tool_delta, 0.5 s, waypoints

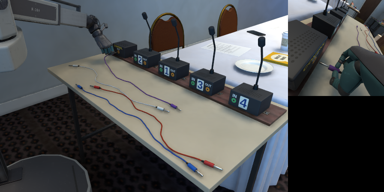R -214 518 1446, 17 98 13, 60 0 -80, 0, tips 18 37 105, 20 57 104, 7 33 70, -8 29 64, -17 31 57. Base. Camera 549, 0 49 87, 100 1 0

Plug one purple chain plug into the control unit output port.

R511498502500500500501t503519483i503484489m500500500r500500499l501499502 B500501500
